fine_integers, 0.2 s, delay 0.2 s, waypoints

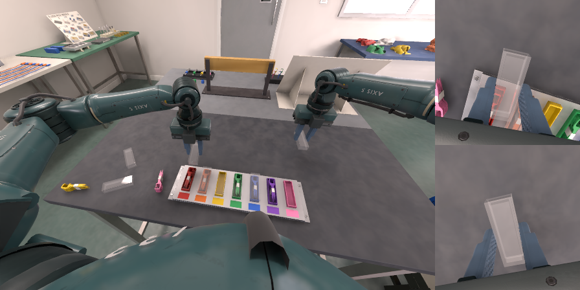R 587 -191 78, -1 0 -100, 7 -100 0, 30. L 434 173 78, 0 1 -100, 17 -99 -1, 30. Base. Head 13 46. Camera 108 18 469, 68 16 -72, 22 -97 0
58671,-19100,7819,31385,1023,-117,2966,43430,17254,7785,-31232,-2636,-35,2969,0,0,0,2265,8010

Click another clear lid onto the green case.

58669,-19110,7786,31458,1069,-126,2070,39832,6911,7703,-31309,-2523,20,2132,21,25,0,2267,8008
